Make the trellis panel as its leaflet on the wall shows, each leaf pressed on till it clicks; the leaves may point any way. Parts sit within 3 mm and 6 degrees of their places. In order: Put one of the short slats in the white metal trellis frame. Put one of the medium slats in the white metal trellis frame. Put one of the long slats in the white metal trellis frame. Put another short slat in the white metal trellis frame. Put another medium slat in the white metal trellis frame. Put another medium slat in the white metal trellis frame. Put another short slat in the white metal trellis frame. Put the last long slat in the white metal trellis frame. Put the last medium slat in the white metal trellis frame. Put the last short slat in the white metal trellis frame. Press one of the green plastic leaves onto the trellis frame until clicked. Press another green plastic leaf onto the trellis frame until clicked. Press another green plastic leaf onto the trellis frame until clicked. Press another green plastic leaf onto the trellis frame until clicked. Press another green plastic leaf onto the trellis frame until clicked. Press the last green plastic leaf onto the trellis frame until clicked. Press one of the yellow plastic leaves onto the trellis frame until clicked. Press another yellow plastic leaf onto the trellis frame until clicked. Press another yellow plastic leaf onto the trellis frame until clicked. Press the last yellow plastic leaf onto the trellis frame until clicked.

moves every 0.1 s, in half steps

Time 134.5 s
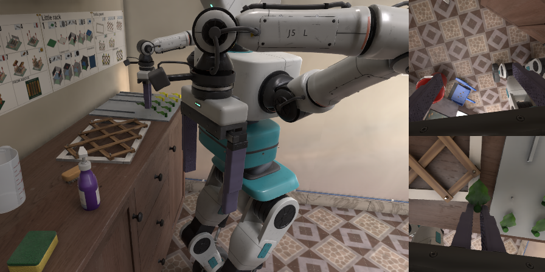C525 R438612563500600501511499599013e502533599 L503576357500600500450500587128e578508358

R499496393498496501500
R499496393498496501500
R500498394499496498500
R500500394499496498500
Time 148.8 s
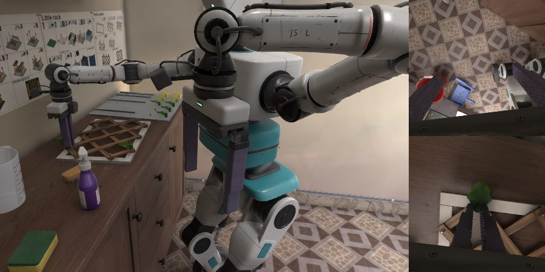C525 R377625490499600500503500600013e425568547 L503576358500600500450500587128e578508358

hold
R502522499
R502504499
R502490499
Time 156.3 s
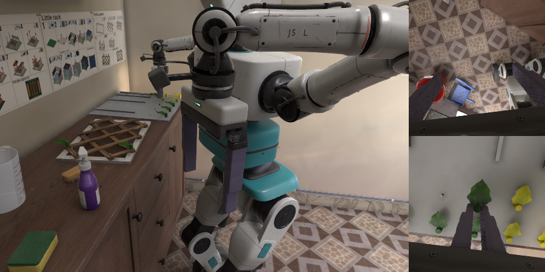C525 R443616625500600500513500599013e512536599 L503576358500600500450500587128e578509358

R473452418499490498500
R467474400499486498500e487490500
R466488397497486499500e479500503
R466494397498484501500e478500504
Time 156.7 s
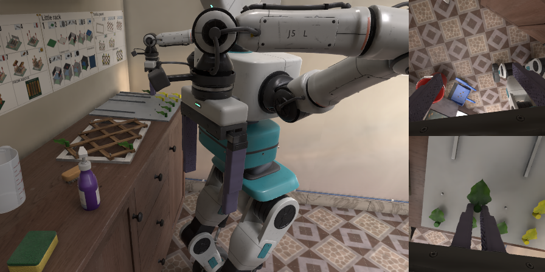C525 R436608606500600501504499600013e510533598 L503576358500600500450500587128e578509358

R465496395498482501500e467500504
R465496395498482501500e456502505
R466498397497482499500e447506505
R466498397497482499500e440510503
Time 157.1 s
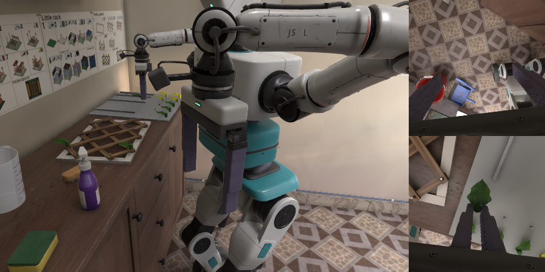C525 R428607583500600501491499600013e501533599 L503576358500600500450500587128e578508358

R466498397498480501500e435514501
R466498397500480500500e425520499
R466498397500480500500
R464500398498478501500
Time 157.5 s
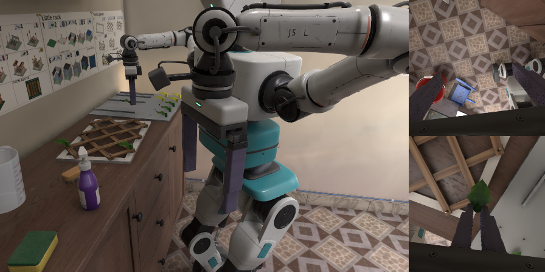C525 R420607561500600501476499597013e484537599 L503576358500600500450500587128e578508358

R466500397498478501500
R465500395498480501500
R465502395500480500500
R464504398500480500500
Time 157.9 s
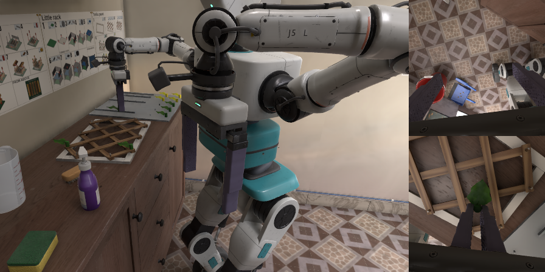C525 R413607538500600500461500592013e463546593 L503576358500600500450500587128e578509358

R464504398500480500500
R466504397498480501500
R466506397498480501500
R466508397500480500500e426540415
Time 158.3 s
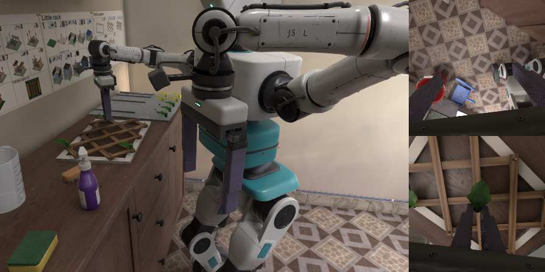C525 R405608516501600500447500585013e442559578 L503576358500600500450500587128e578509358

R466508397501482502500e432526410
R466508397499484503500
R466510397498484501500e450504411
R467510399498486501500e458498409
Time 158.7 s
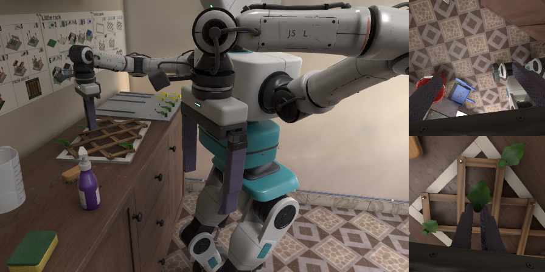C525 R398610496501600500438500578013e429563558 L503576358500600500450500587128e578509358

R468508407499488503500e467486418
R476508428499490503500e478486438
R482506451e487492458
R490504474498498501500e495498480
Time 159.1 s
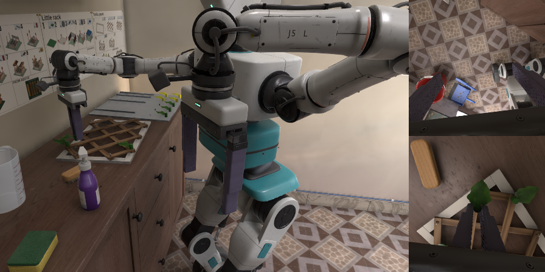C525 R392612477500600501431500573013e423561543 L503576357500600500450500587128e578509358

Re498502492
hold
hold
R498500501
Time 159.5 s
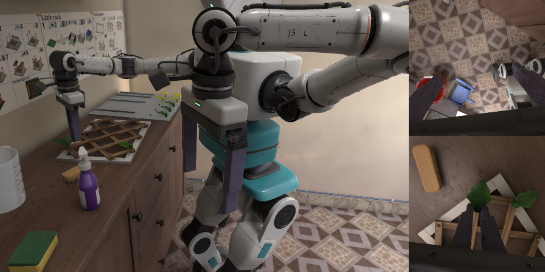C525 R391612476500600500431500572013e423561542 L503576358500600500450500587128e578508358

hold
R500502500
R500512500
R500524500
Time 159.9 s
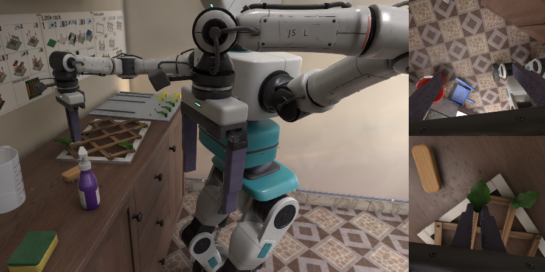C525 R391612476500600500431500573013e423561542 L503576358500600500450500587128e578508358

R500532500
R500538500
R500536500
R500532500
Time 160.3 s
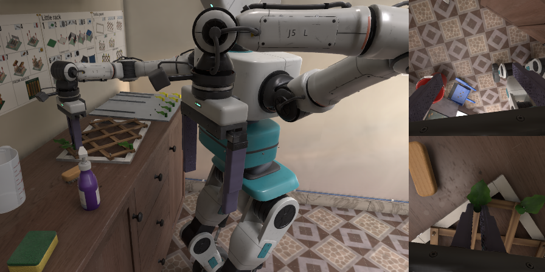C525 R391619476500600500431500573013e423564542 L503576358500600500450500587128e578508358

R501528502
R500524500
R500520500
R500516500
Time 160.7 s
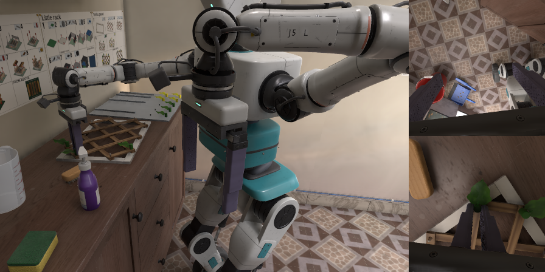C525 R391625476500600500431500573013e424566543 L503576358500600500450500587128e578508358

R500522500
R500528500
hold
R501520502
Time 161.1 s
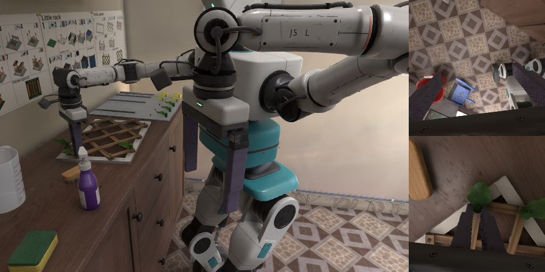C525 R391625476499600500431500573013e424567543 L503576358500600500450500587128e578508358

R501504502
R501490502
R501486502
hold
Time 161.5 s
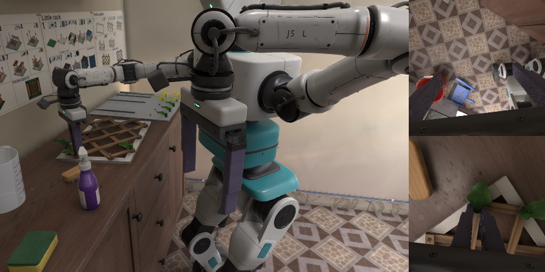C525 R391625476501600500431500572013e424566543 L502576357500600500450500587128e578509358

R500486500
hold
hold
R500492500
R500498500498500501510
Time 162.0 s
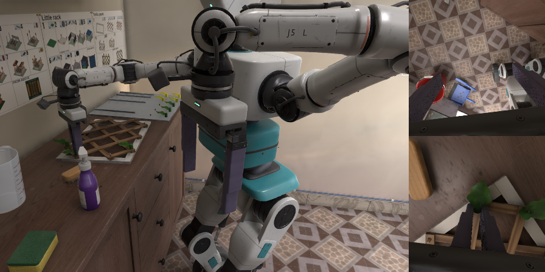C525 R391625476500600500431500573013e424566543 L502576357500600500450500587128e578508358

R501500502
hold
hold
hold
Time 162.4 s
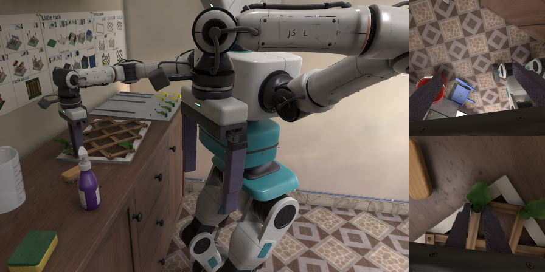C525 R391625476500600500431500573023e424566543 L503576357500600500450500587128e578508358

hold
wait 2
R499484498
R500464500
R505438511500502500500
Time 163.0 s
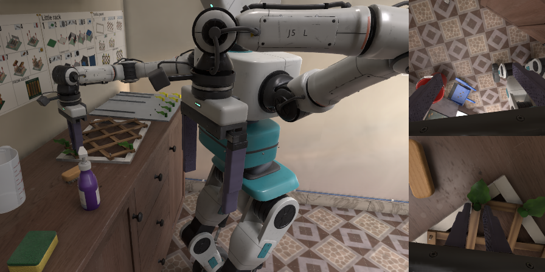C525 R391622476500600500431500572023e424565543 L503576358500600500450500587128e578508358

R516426530502504499500
R529442557500510500500
R539468581500514500500
R543486595502518499500
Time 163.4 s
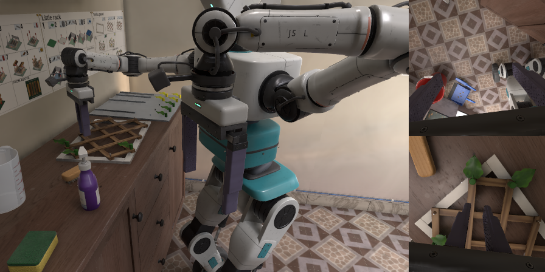C525 R397610487499600500436500577023e427561554 L503576357500600500450500587128e578508358

R545492598501522497500
R547494597501524497500
R549496596501524497500
R549500596501524497500
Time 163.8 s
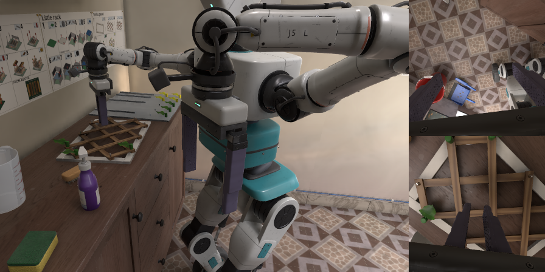C525 R407608508500600500450500587023e439557574 L503576358500600500450500587128e578508358

R546502595499524498500
R544504596500524500500
R546508595502524499500
R546516595501522497500e601462557
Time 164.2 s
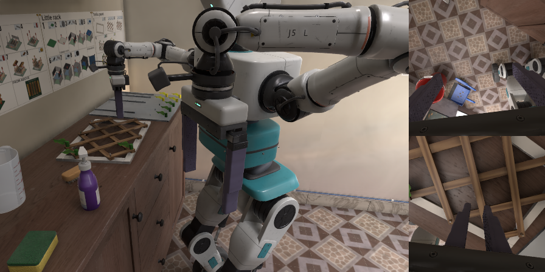C525 R417609529499600500467500594023e459549591 L503576358500600500450500587128e578508358

R545522594501522497500e606464548
R543524588500518500500e604464536
R539524579500514500500e592468524
R530520561502510499500
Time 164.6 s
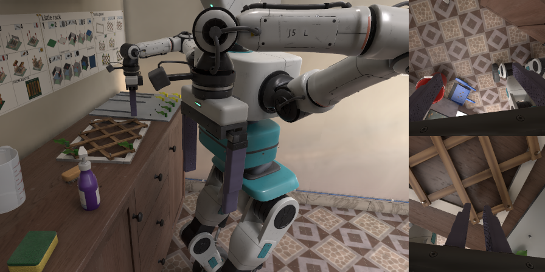C525 R425613546500600500479500598023e482541599 L503576358500600500450500587128e578508358

R519514542502506499500
R510508522500504500500
R503502507500502500500
R500500500
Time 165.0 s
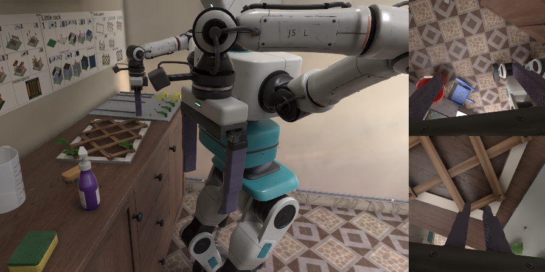C525 R429616554499600500483500599023e488539600 L503576358500600500450500587128e578508358

hold
hold
hold
B500500496
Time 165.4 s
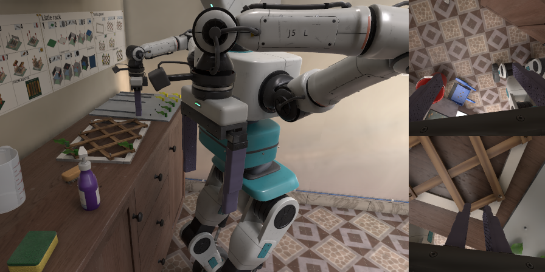C525 R429616554500600500483500599023e488539600 L503576358500600500450500587128e578508358

B500500483
B500500466
R501500502 L498500501 B500500450
R502500504 B500500440
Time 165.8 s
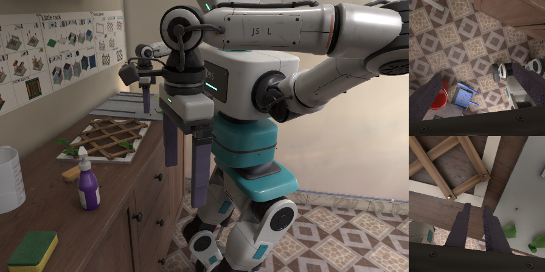C525 R437616564500600500492500600023e499539604 L492576361500600500458500591128e567508355

L498500501 B500500436
B500500438
B500500446
B500500459
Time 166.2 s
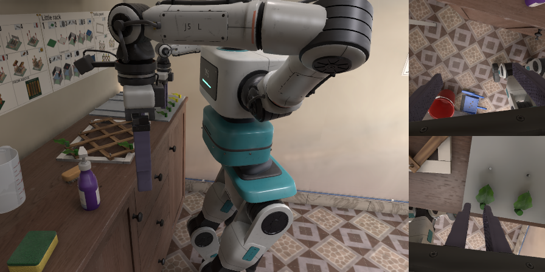C525 R456616582500600500512500599023e523539609 L469576373500600500477500597128e543508352

R499500498 B500500475
L502500499
R499500498
L502500499
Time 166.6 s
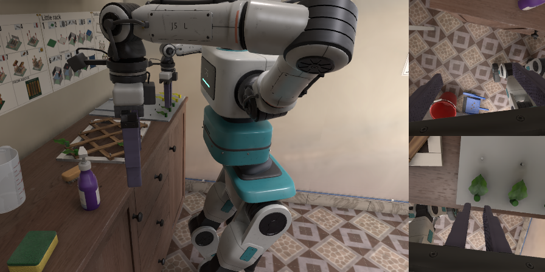C525 R459616584500600500515500599023e529539610 L466576375500600500480500598128e538508352

hold
hold
R497502499
R497504497
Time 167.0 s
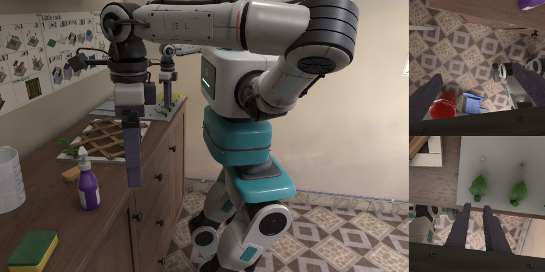C525 R458616584500600500515500599023e528539610 L467576375500600500480500598128e538508352

R497504499500498500500
R497502499
hold
hold
hold
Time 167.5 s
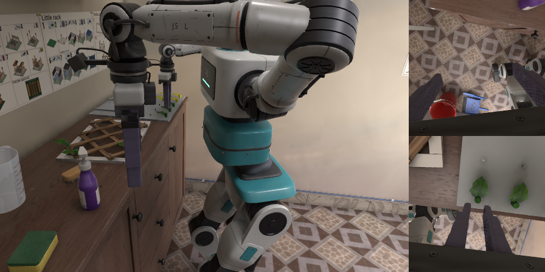C525 R458617584500600500514500599023e528539610 L466576375500600500480500598128e538508352

R500512500
R498524501
R498534501
R499536503
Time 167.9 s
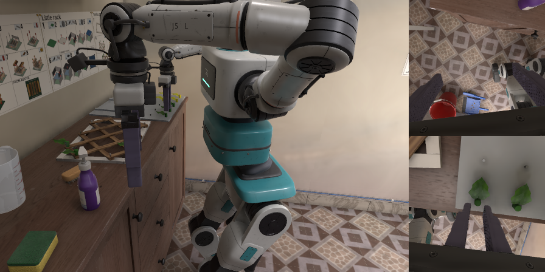C525 R458621584500600500514500599023e527539610 L466576375500600500480500598128e538508352

R500532500
R500528500
R500522500
R500516500
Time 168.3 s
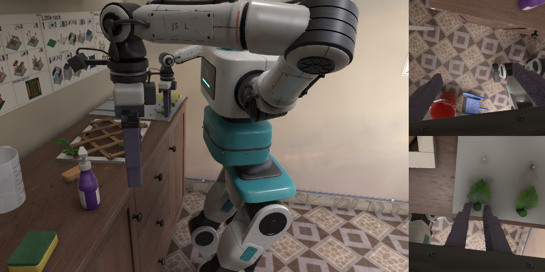C525 R458628584500600500514500599023e525539611 L466576375500600500480500598128e538508352

hold
R500502500
R500500500500500500477
hold
